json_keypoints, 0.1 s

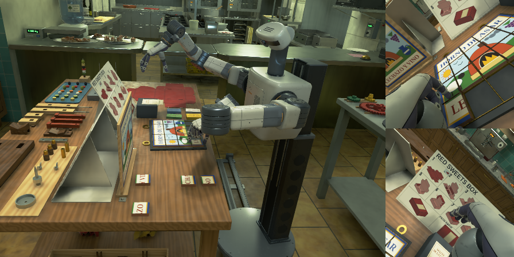R 534 -324 279, 0 0 -100, 100 0 0, 96, tips 15 -12 123, 21 106 124, 4 106 125, -13 107 122, -28 104 102. L 376 -18 29, 11 -1 -99, -99 8 -11, 38, tips 15 -10 124, 15 -80 125, 7 -45 63, -10 -43 56, -22 -42 51. Base. Camera 718 1161 667, -24 -87 -43, -97 23 6
{"right": {"points": [534.5, -323.9, 398.8, 476.4, -323.9, 278.9, 592.4, -323.9, 278.8], "thumb": [14.9, -12.0, 123.1], "index": [21.1, 105.6, 124.2], "middle": [3.9, 106.3, 125.3], "ring": [-12.6, 106.7, 121.6], "little": [-28.1, 104.4, 102.2]}, "left": {"points": [363.0, -16.0, 148.2, 347.5, -15.3, 25.7, 404.7, -20.1, 32.0], "thumb": [14.6, -9.7, 124.3], "index": [15.2, -80.3, 125.4], "middle": [6.7, -44.7, 63.0], "ring": [-10.4, -42.6, 56.0], "little": [-21.9, -41.9, 51.2]}, "base": [0.0, 0.0, 0.000]}

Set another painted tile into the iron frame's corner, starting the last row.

{"right": {"points": [534.5, -323.9, 399.0, 476.4, -323.9, 279.0, 592.4, -323.8, 279.0]}, "left": {"points": [363.2, -16.0, 151.7, 345.5, -15.2, 29.0, 406.7, -20.3, 35.7], "thumb": [14.7, -7.6, 124.2], "index": [15.2, -84.9, 125.5], "middle": [6.7, -44.6, 69.2], "ring": [-9.8, -40.0, 60.6], "little": [-22.0, -41.3, 54.8]}, "base": [0.0, 0.2, 0.000]}
